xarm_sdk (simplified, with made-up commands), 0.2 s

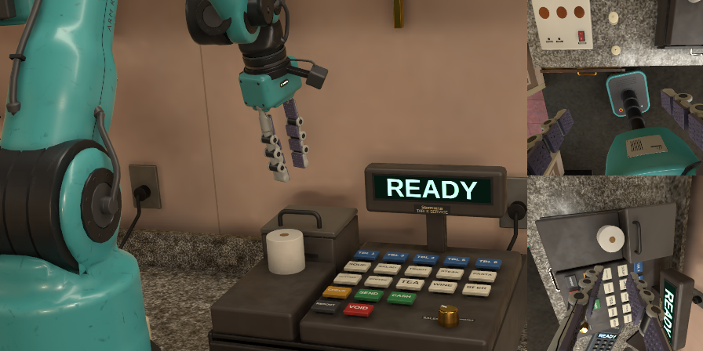R 641 -280 350, 22 -9 -97, 83 -50 24, 34. L 492 59 496, 0 0 -100, 0 -100 0, 116. Camera -637 -530 701, 94 21 -27, 20 -98 -8
right.set_servo_cartesian([640.8, -279.6, 349.8, 166.3, -2.1, 59.2])
right.set_gripper_position(251)
left.set_servo_cartesian([491.8, 58.7, 495.6, -179.9, 0.0, 0.0])
left.set_gripper_position(850)

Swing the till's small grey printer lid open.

right.set_servo_cartesian([700.6, -269.5, 306.9, 163.6, -1.3, 71.3])
left.set_servo_cartesian([491.8, 58.7, 495.5, -180.0, 0.1, 0.0])
